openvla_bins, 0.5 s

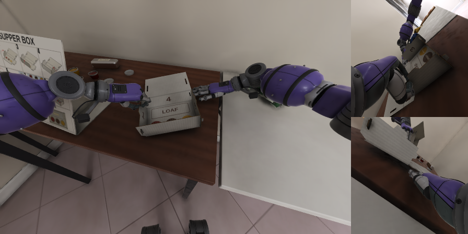R 162 -65 583, -24 59 77, -95 -31 -6, 30, tips 56 104 75, 27 143 97, 4 153 102, -18 145 97. L -123 -43 459, 26 29 92, -93 33 16, 0, tips 18 -35 106, 20 -48 106, 6 -45 63, -10 -44 55. Base. Head -5 50. Camera 1174, 0 -64 -77

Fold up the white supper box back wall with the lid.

119 129 128 128 128 128 80 128 128 128 127 129 127 128 128 128 128 128 128 128 128 128 128 128 128 0 126 133 132 127 123 133 128 128 128 128 128 128 128 128 128 128 128
